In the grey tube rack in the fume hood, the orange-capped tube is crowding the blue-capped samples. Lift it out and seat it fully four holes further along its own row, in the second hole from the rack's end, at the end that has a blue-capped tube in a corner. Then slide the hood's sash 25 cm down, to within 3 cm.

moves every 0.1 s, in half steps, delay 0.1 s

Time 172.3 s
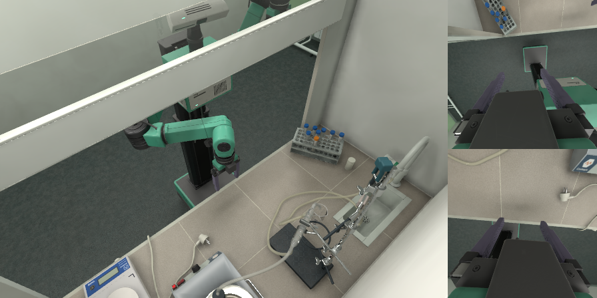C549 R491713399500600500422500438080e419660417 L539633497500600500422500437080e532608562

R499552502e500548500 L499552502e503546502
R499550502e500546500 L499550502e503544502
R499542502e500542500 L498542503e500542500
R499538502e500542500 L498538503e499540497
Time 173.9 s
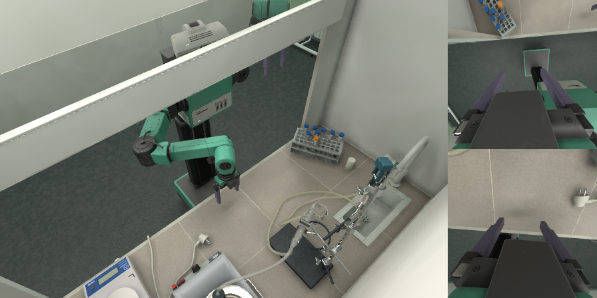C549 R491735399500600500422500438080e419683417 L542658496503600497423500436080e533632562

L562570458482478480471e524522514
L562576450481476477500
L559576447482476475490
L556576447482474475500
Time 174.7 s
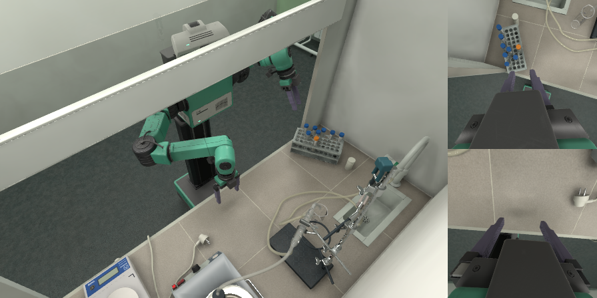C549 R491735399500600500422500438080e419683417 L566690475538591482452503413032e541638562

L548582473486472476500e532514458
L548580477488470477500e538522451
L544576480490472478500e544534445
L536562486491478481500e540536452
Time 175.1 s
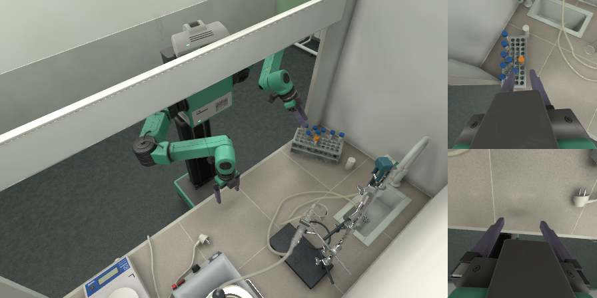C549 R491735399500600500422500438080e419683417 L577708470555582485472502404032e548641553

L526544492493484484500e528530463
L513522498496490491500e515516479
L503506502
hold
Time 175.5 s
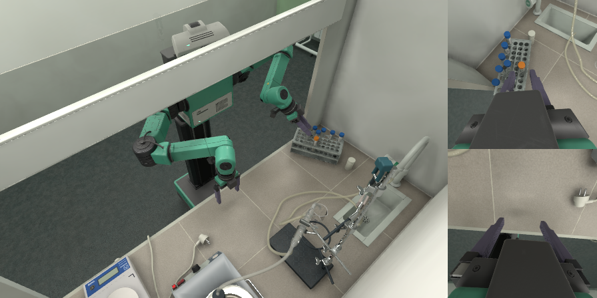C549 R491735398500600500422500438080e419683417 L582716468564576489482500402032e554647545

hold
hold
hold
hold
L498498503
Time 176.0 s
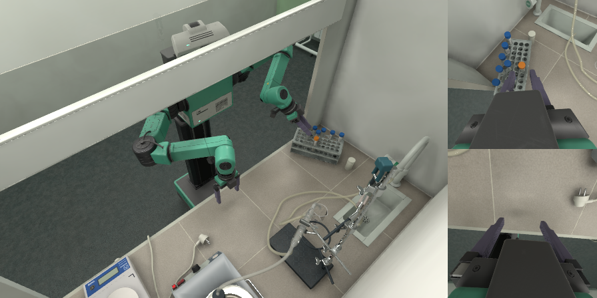C549 R491735399500600500422500438080e419683417 L582716468564576488482500402032e555647545

hold
hold
L501498503
hold
L506508501
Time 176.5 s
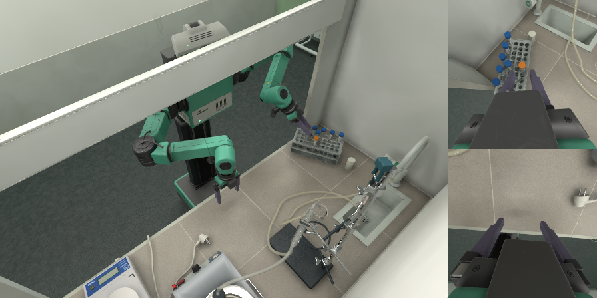C549 R491735399500600500422500438080e419683417 L582716468564576488482500402032e555647545

L519524499
L532538498
L540548496
L538546495
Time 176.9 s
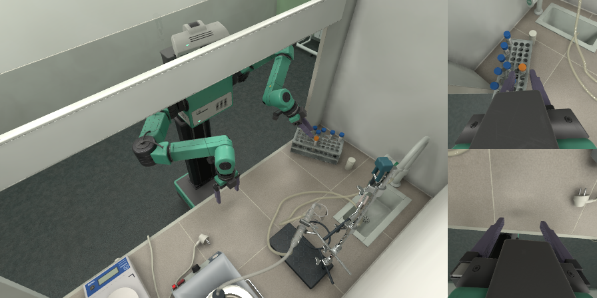C549 R491735399500600500422500438080e419683417 L586721468564576489482500402032e556649544

L530536497
L517520498
L504508500
L499500502
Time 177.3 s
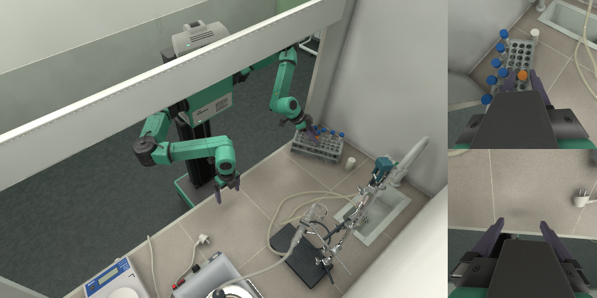C549 R491735398500600500422500438080e419683417 L592729466564576489482500402032e558652541

hold
L499498502500500500485
hold
hold
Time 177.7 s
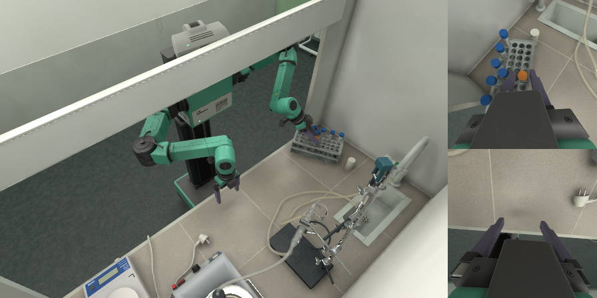C549 R491735399500600500422500438080e419683417 L593729466564576489482500402030e558653541

hold
hold
L499498502500500500496
hold
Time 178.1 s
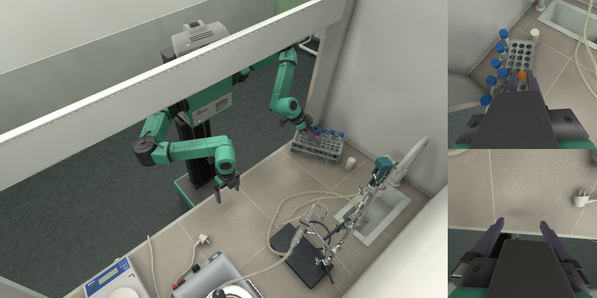C549 R491735399500600500422500438080e419683417 L593729466564576489482500402020e558653541

hold
hold
hold
L496496502
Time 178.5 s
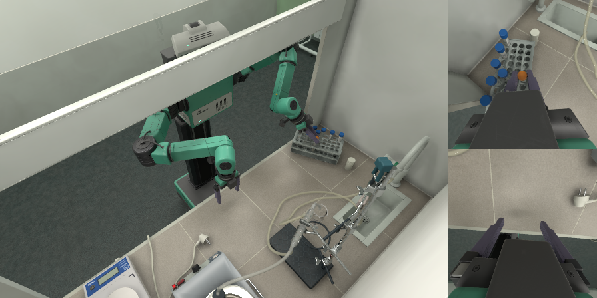C549 R491735399500600500422500438080e419683417 L593729466564576489482500402020e558653541

hold
hold
hold
L499484502
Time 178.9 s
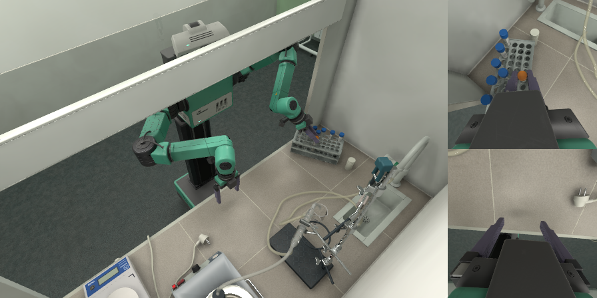C549 R491735399500600500422500438080e419683417 L592729466564576489482500402020e558652541

L499466502
L499444502
L499428502
L499422502
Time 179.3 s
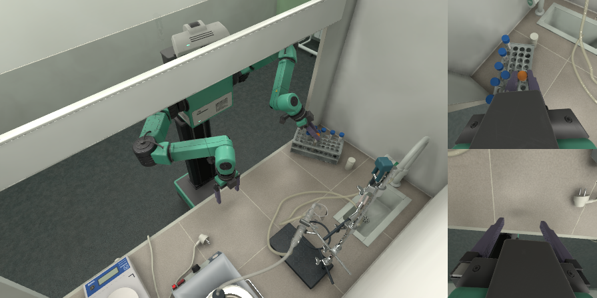C549 R491735399500600500422500438080e419683417 L592723466564576488482500402020e557651543

L499430502
L506444497
L518460492
L537476485
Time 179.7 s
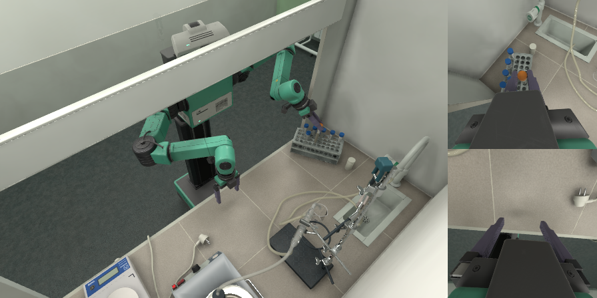C549 R491735399500600500422500438080e419683417 L593708466564576489482500402020e554647546

L552488479e513514478
L558498476e520526474
L558508476
L546512481
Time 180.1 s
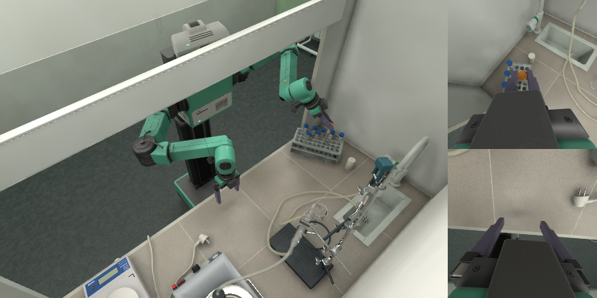C549 R491735398500600500422500438080e419683417 L603705462563577489482501402020e556649542

L530510488
L513506494
L503500499
hold
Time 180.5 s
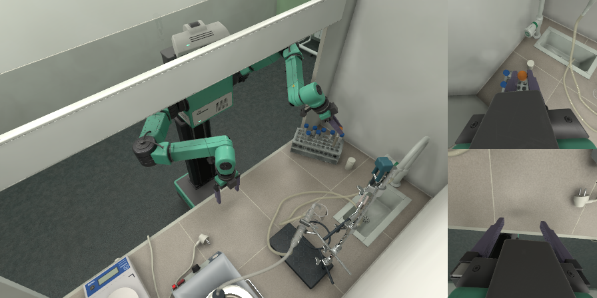C549 R491735398500600500422500438080e418683417 L611708458564576489482501402020e557651538

hold
L499510502
L499522502
L498530503
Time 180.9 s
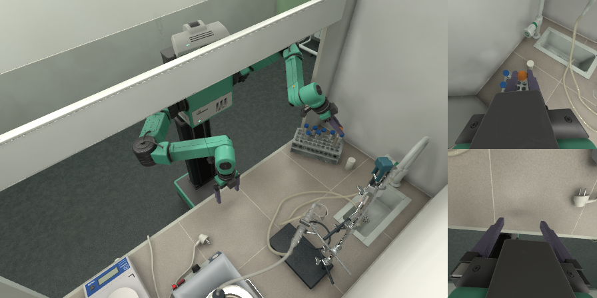C549 R491735399500600500422500438080e419683417 L611708458564576489482500402020e557651538

L498532503
L499542502
L499552502
L497556501
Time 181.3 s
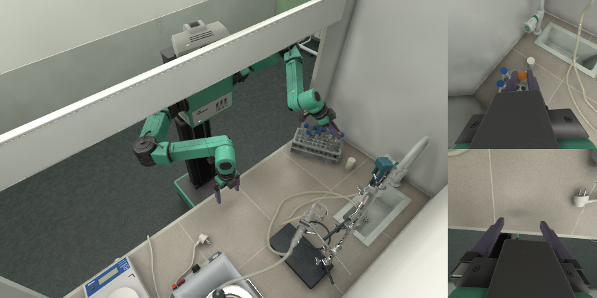C549 R491735399500600500422500438080e419683417 L611716458564576489482501402020e558653537

L497554501
L498542503
L498528503
L496514502
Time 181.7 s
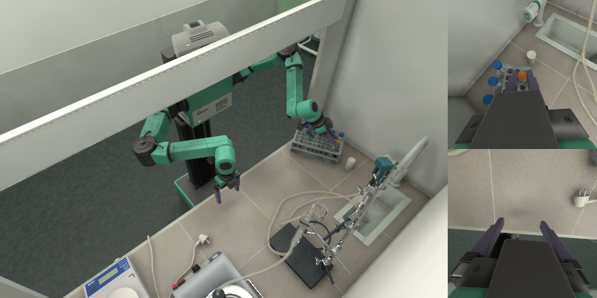C549 R491735398500600500422500438080e419683417 L611728458564576489482501402020e560657534

hold
hold
L499500502499500502500
hold
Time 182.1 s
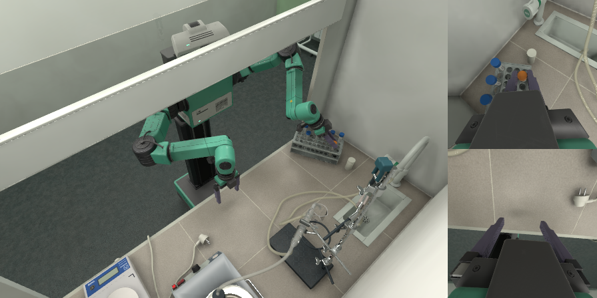C549 R491735399500600500422500438080e419683417 L610729458564576489482500402020e560657534

R497496501498500499495 L499500502499500502512
R492476490500506493500
R483452481499512486494 L499500502500500500500
R470428473499516478500
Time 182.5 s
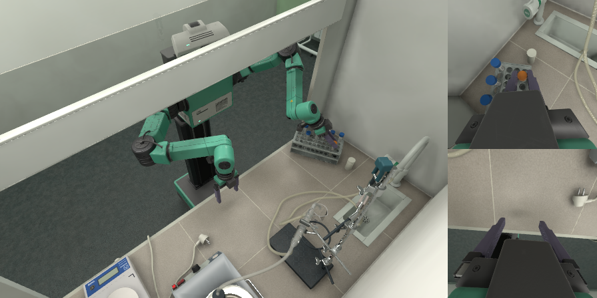C549 R490733398502600500421501439075e417683417 L611730458564576488482500402030e560657534

R460412469497520473495
R454406471497522470500
R451408476498522468495
R451408481499522469500 L499498502
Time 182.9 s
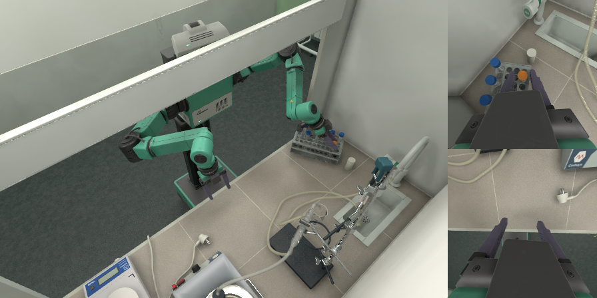C549 R483716391521598496415516450065e404680421 L611730458564576488482500402032e560657534

R450408482498522471495 L497496501
R446408485496522472500 L487484502
R445410486497522470495 L473468507
R443412490497520470500 L454448515499500502500
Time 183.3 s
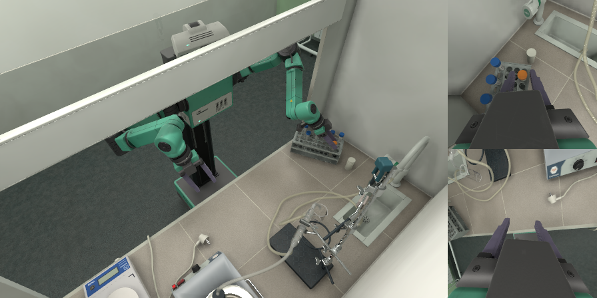C549 R472696387541591489413535464055e391678427 L610729458564576488482500402032e560657535

R441412491497520470495 L439432520499502506500
R441412491497522470500 L432428525501504510500
R441412491497522470496 L432430529502504513500
R441414493497520470500 L431434534501504514500
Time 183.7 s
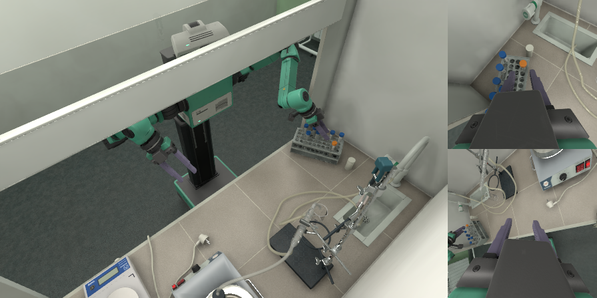C549 R459677384558579479419553476045e382678435 L598716462561578487480499402032e558652543

R441414493495520469495 L432436537501504514500
R440414492495520469500 L431436543501504514500e490496545
R439414494495520469497 L430438547501504514500e490502545
R439416494495522469500 L430442552500504516500
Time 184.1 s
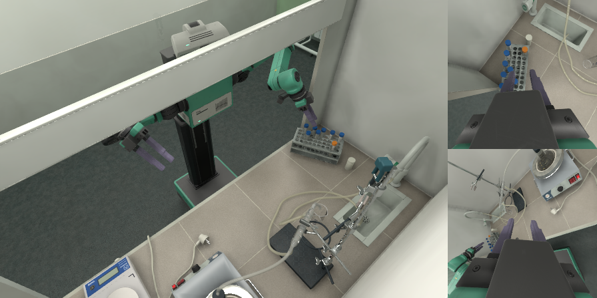C549 R446659382570563467430570486036e377679440 L583702469552584484477496403032e555649553

R437416493495522469500 L433444555502504517500
R435416492495520469500 L433446558503504515500
R436418490495520469500 L434448561501504514500
R436418490495520469500 L434452565501504514500
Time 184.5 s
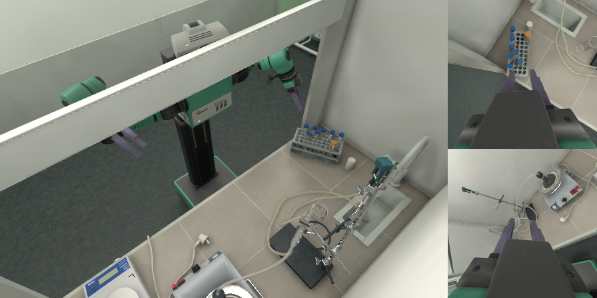C549 R432641380577544454447584493033e376680442 L568690480543589483474493404032e552650563

R436418490495520469500 L438456566503504515500
R437418489495520469500 L449464556502504513500
R435420485496520467500 L463474543501502510500
R436420483496520467500 L480488526e501506505
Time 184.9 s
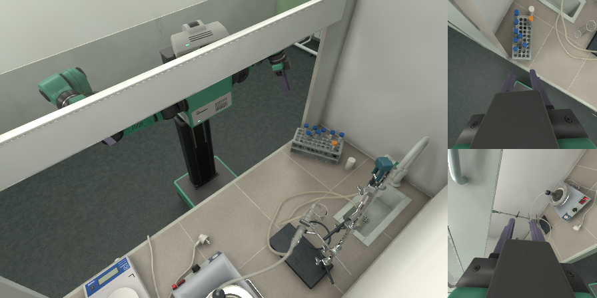C549 R418623378577525441467594497033e378677440 L556680493534592481472491405032e550653571

R436420479495522469500
R436422471495522469500e521468487
R440426467495520469500
R450438471495518474500
